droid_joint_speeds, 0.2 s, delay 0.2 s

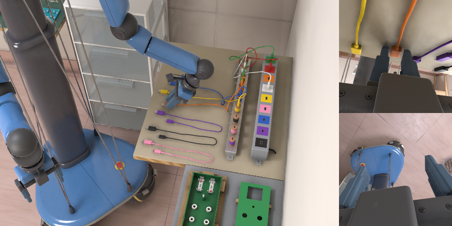R joints 7 4 112 0 -115 -7, 441 -261 221, 0 0 -100, 0 -100 0, 94. L joints 36 4 67 9 -105 14, 283 321 20, -37 -44 -82, 77 -64 0, 23. Torso joints 818. Base. Camera 1222 -356 1387, -51 37 -78, 62 79 -3

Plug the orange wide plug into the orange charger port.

[0.00, 0.00, 0.00, 0.00, 0.00, 0.00, 0.00, 0.00, 0.00, 0.00, 0.00, 0.00, 0.00, 1.00, 0.000, 0.000, 0.000, 0.00]
